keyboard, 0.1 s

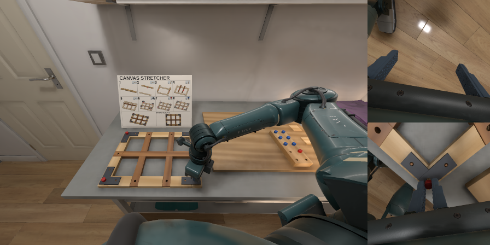R 51 461 245, 0 100 0, 50 0 87, 14. L -344 941 -220, 0 100 1, -94 1 -35, 110. Base. Head -20 39. Camera 1343, 0 63 77, 100 0 0

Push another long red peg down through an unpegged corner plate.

R> f6 x14
